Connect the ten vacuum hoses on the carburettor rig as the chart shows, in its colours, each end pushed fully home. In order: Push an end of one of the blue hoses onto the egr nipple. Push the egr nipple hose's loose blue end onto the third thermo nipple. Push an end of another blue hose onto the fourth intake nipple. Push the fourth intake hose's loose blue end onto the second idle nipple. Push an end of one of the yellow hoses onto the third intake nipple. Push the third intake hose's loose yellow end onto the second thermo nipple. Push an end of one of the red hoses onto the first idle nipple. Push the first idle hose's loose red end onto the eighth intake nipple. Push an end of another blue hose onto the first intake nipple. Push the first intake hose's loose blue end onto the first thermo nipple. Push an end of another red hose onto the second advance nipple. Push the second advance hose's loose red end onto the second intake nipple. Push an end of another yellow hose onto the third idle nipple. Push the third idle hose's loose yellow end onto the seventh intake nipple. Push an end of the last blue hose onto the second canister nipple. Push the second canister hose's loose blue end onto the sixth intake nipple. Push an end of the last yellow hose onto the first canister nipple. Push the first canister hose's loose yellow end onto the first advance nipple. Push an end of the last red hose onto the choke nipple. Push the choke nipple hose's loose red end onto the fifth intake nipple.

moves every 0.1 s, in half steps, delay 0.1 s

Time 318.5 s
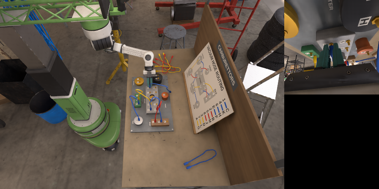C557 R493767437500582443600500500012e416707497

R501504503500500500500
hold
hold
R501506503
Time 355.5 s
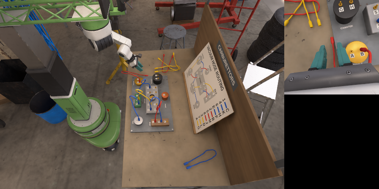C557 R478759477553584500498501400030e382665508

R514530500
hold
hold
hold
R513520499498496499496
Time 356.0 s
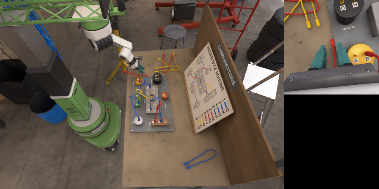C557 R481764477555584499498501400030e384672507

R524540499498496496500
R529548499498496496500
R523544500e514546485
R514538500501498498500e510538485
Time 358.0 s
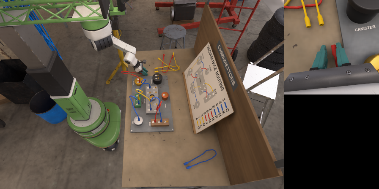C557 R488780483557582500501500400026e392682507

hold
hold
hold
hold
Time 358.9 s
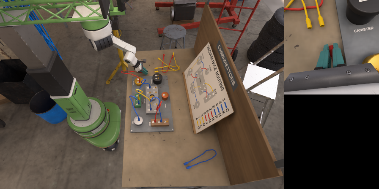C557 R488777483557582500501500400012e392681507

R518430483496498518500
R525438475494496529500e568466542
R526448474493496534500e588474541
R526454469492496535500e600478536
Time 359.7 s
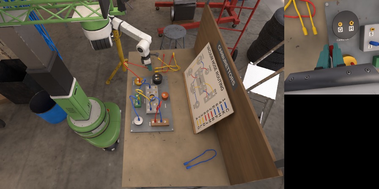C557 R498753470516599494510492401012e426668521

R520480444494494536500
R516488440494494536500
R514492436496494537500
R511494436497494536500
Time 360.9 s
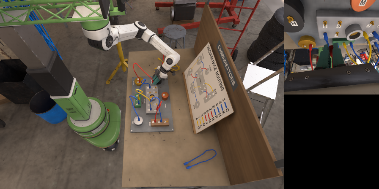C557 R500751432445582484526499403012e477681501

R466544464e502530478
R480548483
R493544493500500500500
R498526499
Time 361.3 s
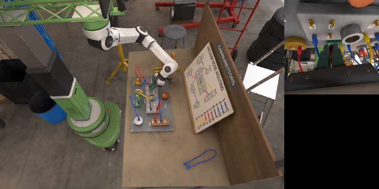C557 R494760425441579483526500404012e478688496

hold
R500500500
R500500500
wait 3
R500506500504500490500
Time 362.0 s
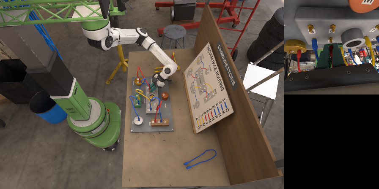C557 R494763425441579484526500404012e478690495

R503514499506500483500
R503516499504500486500
R500514500
R500512500
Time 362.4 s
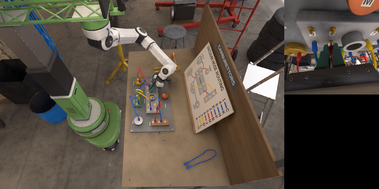C557 R494765425447584486526500403012e477690495

R500510500
R500508500501500498500
hold
hold
R500510500
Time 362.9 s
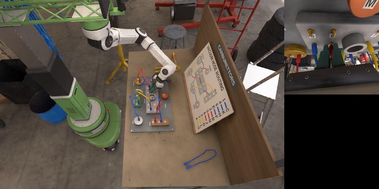C557 R494766425447584486526500403012e477690495

R500514500
R500518500
R500522500
R500528500
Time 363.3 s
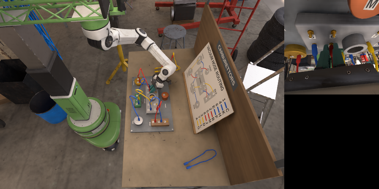C557 R494767425447583486526500403012e477691495

R500532500
hold
hold
R500512500
R500502500
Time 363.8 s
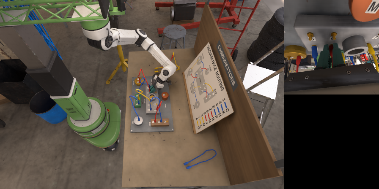C557 R494768425446583485526500403012e477691494

R500500500
hold
hold
R500500500501500498514
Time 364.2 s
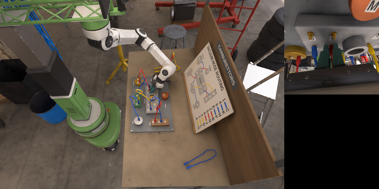C557 R494768425447584486526500403012e477691495

hold
hold
hold
hold
hold
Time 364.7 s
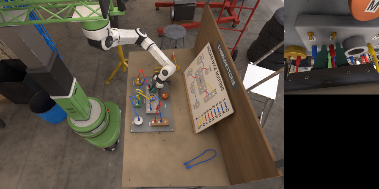C557 R494768425448584486526501403026e477691495

hold
hold
R508482503
R517462506e514476508
R522450509e517468511
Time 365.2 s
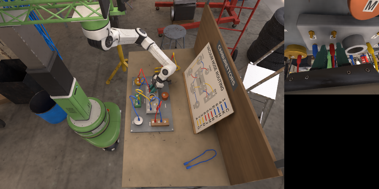C557 R495765426448584486526501404026e477690495

R521448511
R525440513
R529432518
R531430526503498499500
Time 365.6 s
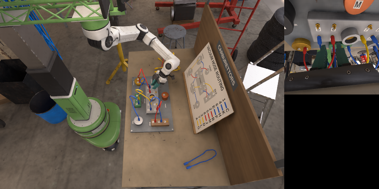C557 R500754428448584486526500403026e480684497

R530430535505496496504
R528432546507492493500e495446530
R526436556508490491500e486444534
R523442569511490490500e477444537
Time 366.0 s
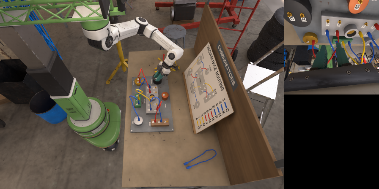C557 R507739437452587488530503405026e480674502

R518450577515488488500e466446540
R510460586517484485500e452448543
R503468594518482483500e439452545
R495478598519482481500e428456544
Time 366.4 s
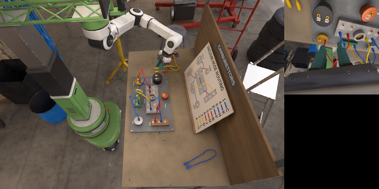C557 R510729454462592493540509409030e473663511

R490484600519484481500e419472539
R484490601518484483500e413488533
R480494603517484485500e413498526
R476500603517484485500e410490524
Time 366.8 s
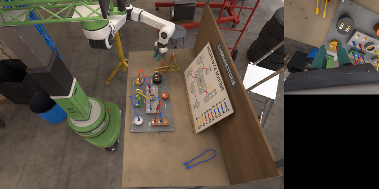C557 R507726475475597501553514416030e457657519

R471504602517484485500
R471506592514486485500
R475504581513488487500
R479502567512490489500
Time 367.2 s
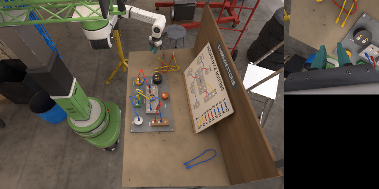C557 R502727496486599509564516425030e438654523

R485502554510492492500
R486502541506494494500
R491502530505496496500
R495500516
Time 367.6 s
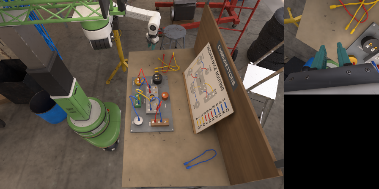C557 R499727506491599514569517429030e428653524

hold
hold
hold
R501500498501500498500
R502502501
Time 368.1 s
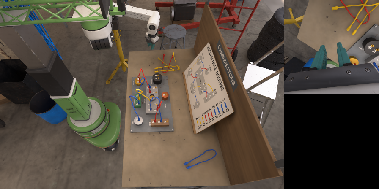C557 R498727508491598515569517430030e427653524

R507504504502498497500
R511506509506494494500e502498501
R516508512509492489500e502494501
R521512515511492486500e502496501
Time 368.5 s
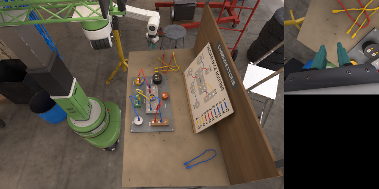C557 R500729509494598518571517432030e427653524

R524514518511492483500e504506498
R529514521512490481500e500504500
R535514524515488476500e503504499
R541516525515488472500e503504499
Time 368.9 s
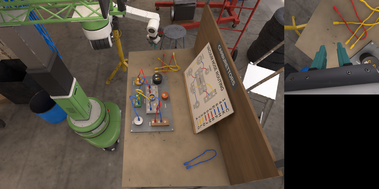C557 R506732513505596526578513439030e427653524

R546514524515488469500e503508499
R551510525514488466500e506508499
R553508524513490464500e503508499
R557504522511492460500e501510498
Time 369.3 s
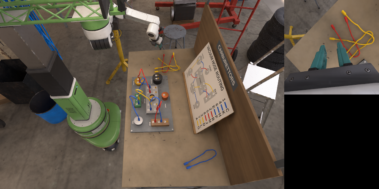C557 R516735519524590538585500447030e428655523

R561502515510494457500e503510499
R566498508507498455500e506508499
R567494499504502453500e506508499
R566490492499506452500e503508499
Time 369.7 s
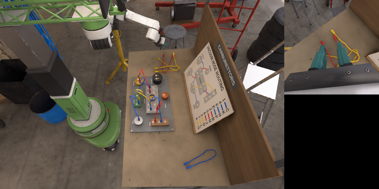C557 R529735521549576544582476449030e429657523

R568486479495512452500e504512498
R565482467492516453500e504512498
R564480455486522454500e506508499
R559478443483528459500e508508498
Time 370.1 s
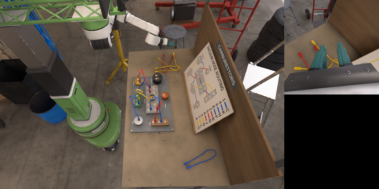C557 R543732516575556535564448444030e431659523

R554476432481534462500e510504499
R546478423480538468500e513504499
R537480415477544476500e513504499
R528484409479548485500e514500500
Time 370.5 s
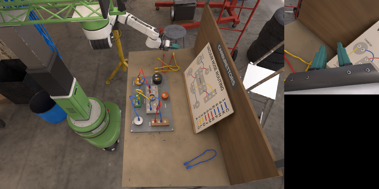C557 R554727501593537506533427441030e433659523

R517490409481552493500e519496500
R506498412483554504500e522496499
R492510418489552514500e522496499
R482520427493550522500e523500498
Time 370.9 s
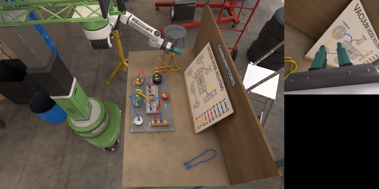C557 R557726482588534466510418444030e437659522

R473530441498544529500e520498498
R467542458504538535500e521504497
R463548477511530540500e521504497
R458554495516522543500e517506496
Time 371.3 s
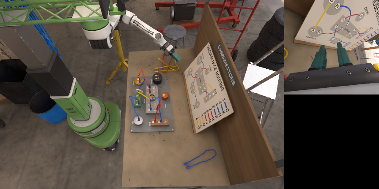C557 R551734471564551443511420441030e442659522

R459556510522514544500e517508496
R463554526527506543500e515512495
R467550538530498540500e512512496
R471546550533490537500e512510496
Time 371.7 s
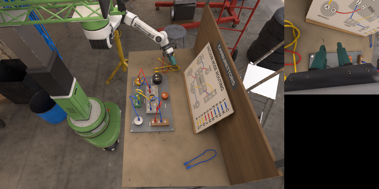C557 R543745474539577449528438427030e445661521

R475540560535484534500e510514495
R480530566539478529500e506518494
R486520571540474523500e505512496
R489512574540470515500e505512496
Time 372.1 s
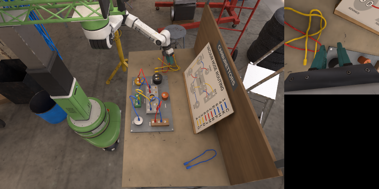C557 R538753487524594476549467420030e447664520

R490502576540468511500e502512497
R491494575538466507500e500516496
R494488574537464502500e499512497
R494484570535464496500e497510498
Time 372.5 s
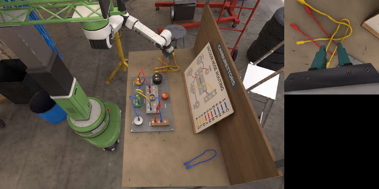C557 R536753503518598508569493428030e447667519

R493480564534466495500e497510498
R492476559530468493500e497508498
R493476552528470489500e494508499
R493476545525472487500e494508499
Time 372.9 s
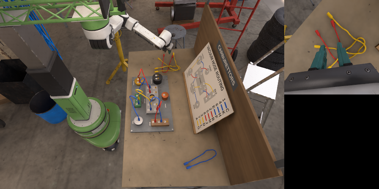C557 R535749517518592535585504447030e447669519

R492476540522476488500e496504500
R493476534518480490500
R495478527515482491500
R495482523514484490500
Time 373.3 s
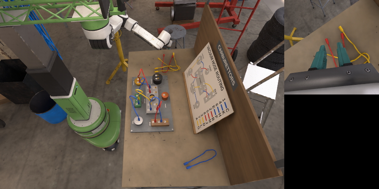C557 R533744525518584551593503463030e445669519

R497486517510488492500
R497490512508492495500
R499492509505496496500
hold
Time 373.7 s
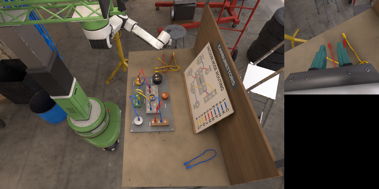C557 R533741528517579558596500471030e445671519

hold
R503502499
R514512500500498500500
R529524502500494500500
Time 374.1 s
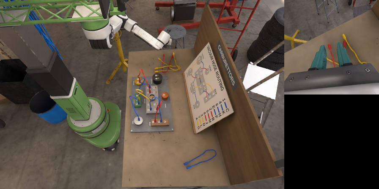C557 R533741529518579559596500471030e444671518

R543538503500486500500
R551548506499478502500
R557556507500472500500
R557560507502468501500
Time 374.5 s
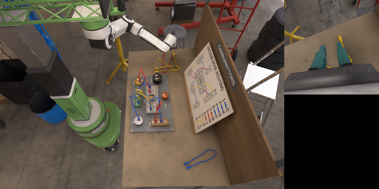C557 R543750530510579560599500483030e455676514

R549560509502474501500
R538558514503482499500
R522552521501490498500
R510544522
